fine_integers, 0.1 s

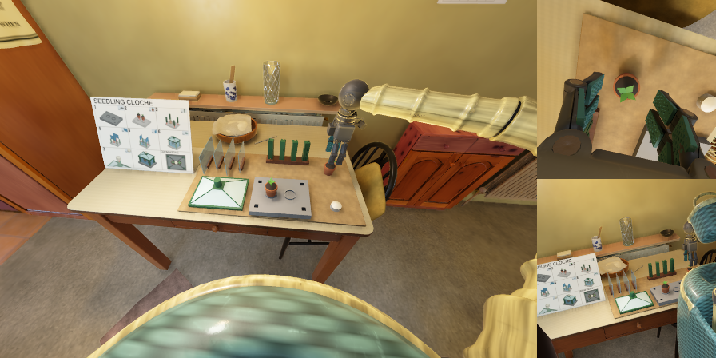R 722 -201 871, 0 0 -100, -100 2 0, 70. Camera 130 7 1319, 69 7 -72, 9 -100 0
72204,-20139,87110,22035,-22388,34,7003

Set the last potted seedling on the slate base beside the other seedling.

72225,-20144,85396,21784,-22642,30,7005
